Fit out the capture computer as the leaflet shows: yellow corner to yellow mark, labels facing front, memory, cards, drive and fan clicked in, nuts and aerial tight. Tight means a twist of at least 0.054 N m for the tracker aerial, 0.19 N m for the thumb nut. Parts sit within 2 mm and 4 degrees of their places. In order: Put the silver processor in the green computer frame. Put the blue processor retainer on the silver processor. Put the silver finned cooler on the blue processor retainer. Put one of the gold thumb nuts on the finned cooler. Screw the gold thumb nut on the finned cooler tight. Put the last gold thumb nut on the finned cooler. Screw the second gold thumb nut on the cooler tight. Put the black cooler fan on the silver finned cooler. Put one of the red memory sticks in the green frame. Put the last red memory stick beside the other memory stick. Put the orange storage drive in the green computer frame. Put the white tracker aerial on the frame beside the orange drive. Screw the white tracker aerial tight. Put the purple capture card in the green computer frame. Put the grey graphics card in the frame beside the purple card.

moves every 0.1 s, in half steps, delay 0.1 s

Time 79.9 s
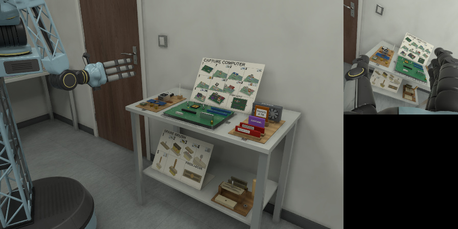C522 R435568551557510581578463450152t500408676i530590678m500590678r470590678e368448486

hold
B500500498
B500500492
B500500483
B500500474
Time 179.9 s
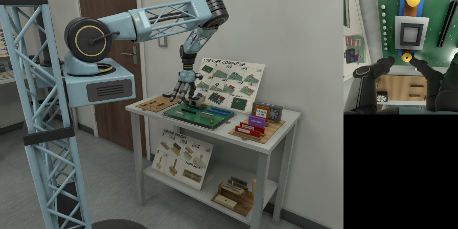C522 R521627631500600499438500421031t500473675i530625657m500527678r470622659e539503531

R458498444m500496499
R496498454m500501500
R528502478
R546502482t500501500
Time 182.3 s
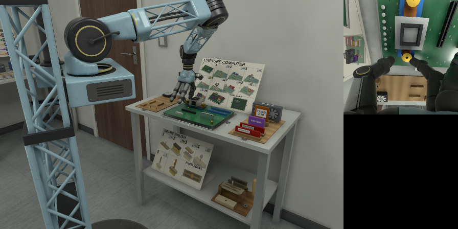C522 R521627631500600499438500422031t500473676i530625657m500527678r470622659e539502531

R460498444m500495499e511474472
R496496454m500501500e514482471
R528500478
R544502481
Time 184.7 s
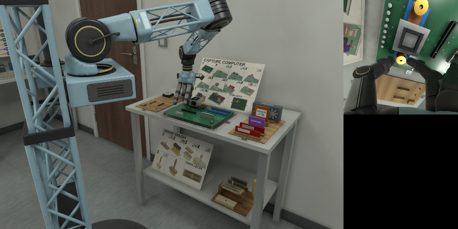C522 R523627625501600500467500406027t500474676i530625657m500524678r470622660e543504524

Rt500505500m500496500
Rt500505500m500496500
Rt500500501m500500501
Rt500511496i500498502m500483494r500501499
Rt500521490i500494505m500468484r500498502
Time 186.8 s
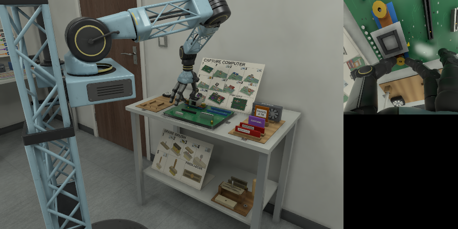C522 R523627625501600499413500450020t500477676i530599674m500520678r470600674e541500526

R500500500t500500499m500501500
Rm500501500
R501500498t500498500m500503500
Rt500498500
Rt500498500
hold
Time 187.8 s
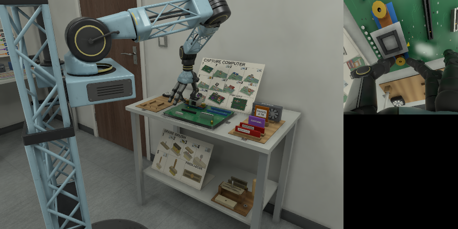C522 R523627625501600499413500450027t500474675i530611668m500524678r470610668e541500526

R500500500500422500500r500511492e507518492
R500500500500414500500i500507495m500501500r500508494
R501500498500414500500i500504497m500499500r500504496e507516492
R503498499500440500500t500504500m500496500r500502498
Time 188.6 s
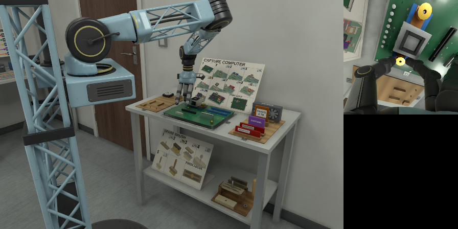C522 R523627625501600499469499405022t500475676i530625657m500520678r470625657e543504524

R500500500t500503500m500496499
Rt500514495i500497503m500480491r500495504
Rt500525490i500493506m500465482r500493506
Rt500528487i500492506m500459477r500493506
R500498500500502500500i500492506m500460478r500492506
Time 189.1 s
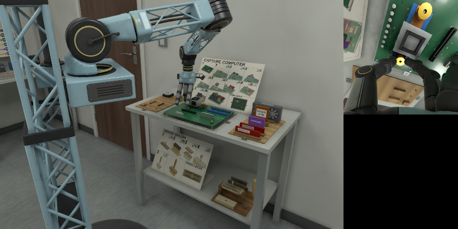C522 R523628625501600499469499405017t500478675i530619662m500518677r470619661e543504524

R500498500500522500500i500492506r500492506
R500498500500548500500i500492505r500492506e501496498
R500498500500566500500i500492505r500492505
R500498500500572500500i500492505r500492505
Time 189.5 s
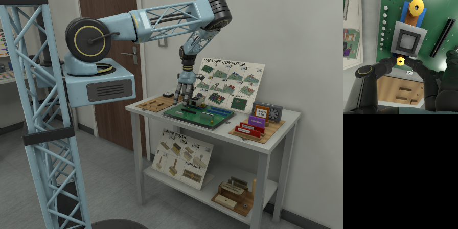C522 R523628625500600499445499417016t500478675i530609669m500518677r470610668e543504525

R500498500500572500500i500492505r500492505e494484506
R500498500500570500500i500492505r500492505
R500498500500548500500i500492504r500492504
R500498500501522498500
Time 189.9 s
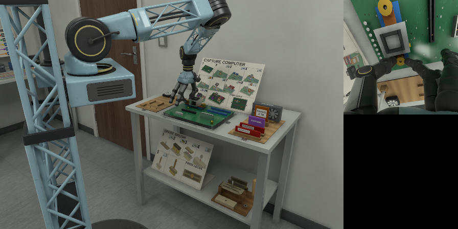C522 R523628625500600499414500448017t500478675i530601674m500518677r470601674e542501526

Ri500496502
Ri500496502r500496501
hold
Rt500517494i500499500m500474489r500499501
Rt500503499i500502499m500495499r500502499
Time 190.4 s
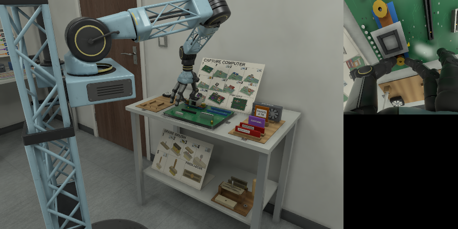C522 R523628625501600499414500449017t500478675i530595676m500519677r470595676e541500526

Rt500499500m500500501r500503499
Rm500500499
Rt500499499m500500499
Rm500500499
Rt500497499m500502499
Rt500497500
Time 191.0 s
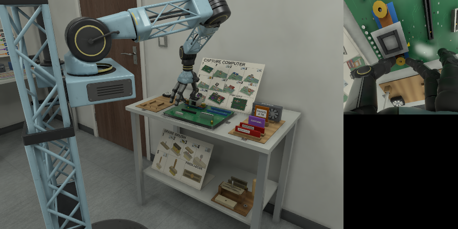C522 R523627625501600499413500450025t500474675i530597675m500522677r470598675e541500526

hold
Rt500499500i500502499m500501500r500502499
Rt500500501i500514492m500502501r500514492
Rt500499501i500517490m500502501r500519489
Ri500516490m500502501r500519488
Ri500515489r500514489
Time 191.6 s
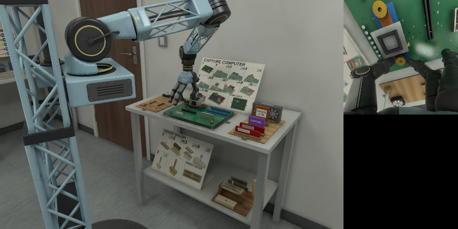C522 R523627625501600499413500450028t500473675i530610668m500524678r470612667e541500526

Ri500512491m500501500r500509493
Rr500506495
Ri500504496r500504497
Ri500501499
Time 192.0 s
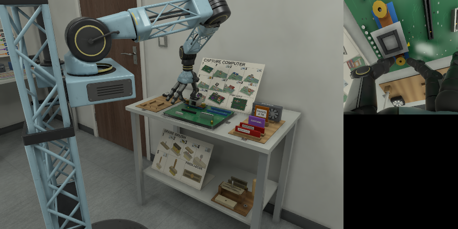C522 R523627625501600499413500450029t500473676i530624658m500525678r470624658e541500526

Ri500501499
R498500499500498500500
R500500500500474500500i500504496e504510493
R500500500500440500500i500503497
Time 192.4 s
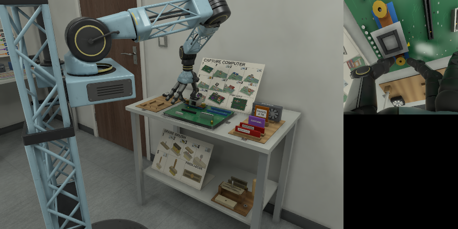C522 R523627625501600499414500449029t500473676i530623659m500525678r470625657e542500526

R501500498500418500500e511522487
R501498498500412500500
R501500498500420500500t500501500i500502498m500499500
R502500501500448500500t500504500m500496500
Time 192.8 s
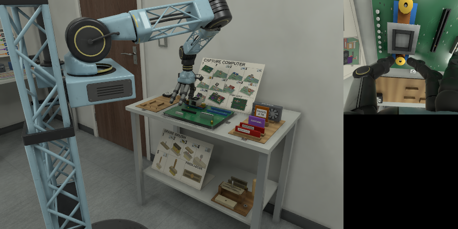C522 R523627625501600499454500411029t500473676i530622659m500525678r470625657e543504524

R500500500500478500500
Rt500504500i500503497m500496500
Rt500504500m500495500
Rt500499500
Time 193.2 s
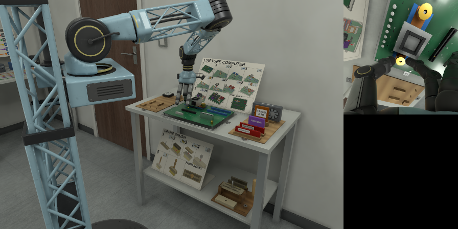C522 R523627625501600500469500405022t500476676i530621660m500521678r470625657e543504524

Rt500505499i500503497m500493498
Rt500515494i500500499m500477490r500497503
Rt500526488i500497503m500463480r500493506
Rt500529486i500494505m500460477r500491508
R500500500500506500500i500494505m500460478r500492507
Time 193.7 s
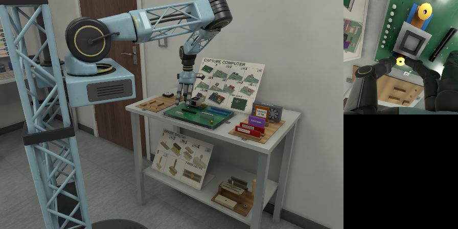C522 R523628625501600499469500405018t500478675i530617664m500519677r470619662e543504524

R498498499500528500500i500493505m500460478r500492506e501500498
R498498499500552500500i500494504r500492506
R498498499500568500500i500496503r500494504
R498498499500572500500i500495503r500495504e497490503
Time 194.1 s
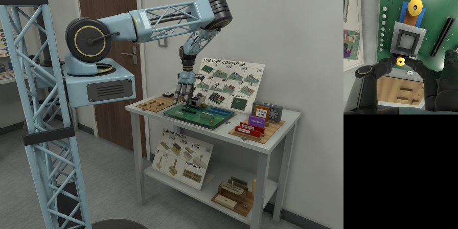C522 R523628625501600499443500418017t500478675i530610669m500519677r470610669e542503525

R501498498500572500500
R504498495500566500500i500498501
R503498497500544500500i500497501r500499500
Ri500496502
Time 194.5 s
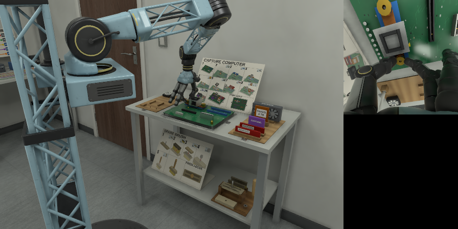C522 R523627625501600499414500449016t500478675i530606671m500518677r470605672e542501526

hold
Ri500495503r500505497
hold
Rt500514495i500499501m500479491r500503498
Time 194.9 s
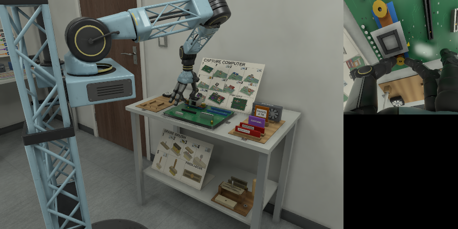C522 R523627625500600499414500449016t500478675i530601674m500518677r470603673e542501526

Rt500500499i500503498m500499500r500497502
Rt500499500i500503498m500501500
hold
R497500501t500499500
